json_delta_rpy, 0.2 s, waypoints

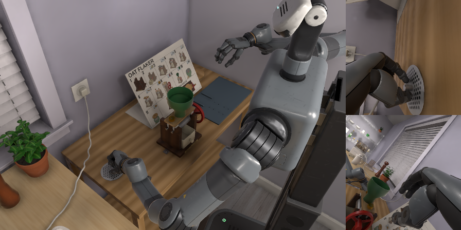R 333 -354 340, 40 50 -77, 48 60 64, 42, tips 17 17 124, 26 76 124, 6 76 125, -13 40 66. L 626 154 22, 60 25 -76, -51 85 -13, 7, tips 17 -31 124, 25 -64 125, 6 -44 75, -13 -40 66. Base. Camera 57 745 1090, 31 -65 -69, -90 -43 0

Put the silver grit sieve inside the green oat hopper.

{"right": {"position": {"x": 0.1, "y": 0.0, "z": -0.7}, "rotation": {"roll": 0.4, "pitch": 0.0, "yaw": -0.2}, "grip": 0.45, "thumb": {"thumb_x": 0.1, "thumb_y": 0.1, "thumb_z": 0.0}, "index": {"index_x": 0.1, "index_y": -0.1, "index_z": 0.0}, "middle": {"middle_x": 0.0, "middle_y": -0.1, "middle_z": 0.0}, "ring": {"ring_x": -0.2, "ring_y": 0.0, "ring_z": 0.1}}, "left": {"position": {"x": 0.0, "y": 0.1, "z": 0.1}, "rotation": {"roll": -0.1, "pitch": -0.3, "yaw": -0.6}, "grip": 0.00, "thumb": {"thumb_x": 1.1, "thumb_y": -16.2, "thumb_z": -4.4}, "index": {"index_x": -1.4, "index_y": 16.8, "index_z": -4.7}, "middle": {"middle_x": 0.0, "middle_y": 0.0, "middle_z": -3.0}, "ring": {"ring_x": 0.0, "ring_y": 0.0, "ring_z": -2.5}}}
